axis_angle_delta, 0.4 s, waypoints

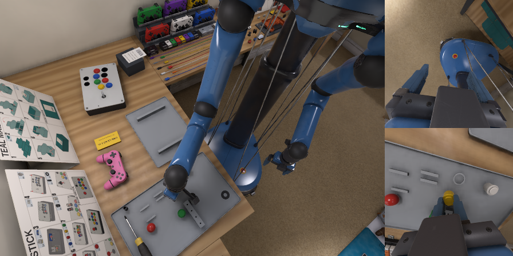R 544 -163 837, 0 0 -100, -100 1 0, 24. L 180 216 722, 0 0 -100, 0 -100 0, 94. Base. Camera 709 -83 1734, -45 -15 -88, -45 89 8

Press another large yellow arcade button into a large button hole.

right position: 3.8 0.4 6.9; gripper: 1.5
left position: 0.0 0.0 0.0
base: 0.0 0.0 0.0
